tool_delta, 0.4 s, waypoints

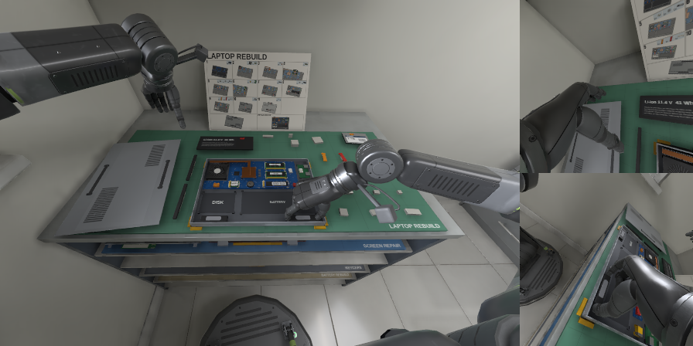R 127 424 224, 0 100 0, -100 0 -3, 44, tips 15 7 125, 15 87 126, 6 45 63, -10 43 56, -22 42 51. L -249 284 482, 0 100 0, 59 0 -81, 96, tips 15 12 123, 21 -106 124, 4 -106 125, -13 -107 122, -28 -104 102. Base. Head -11 41. Camera 457, 2 75 67, 100 -2 0

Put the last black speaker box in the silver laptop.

R500500501500500500501t500499500i500501500m500500500r500499500l500500500 L500500500 B500500500
